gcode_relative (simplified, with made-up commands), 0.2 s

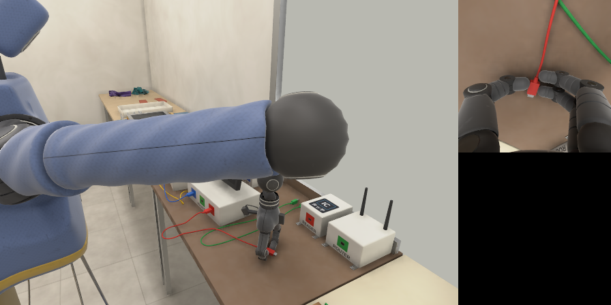R 662 -326 2, 1 0 -100, 81 59 1, 14, tips 0 -20 158, 15 16 160, -15 16 160. Base. Camera 159 -929 658, 48 80 -37, 86 -52 0

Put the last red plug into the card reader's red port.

G91 G1 X0.0 Y0.0 Z0.0 A0.0 B0.0 C0.0 S0.0
M100 (thumb) 0.0 6.2 -4.1
M100 (index) 0.0 -5.5 -2.8
M100 (middle) 0.0 -5.2 -2.8
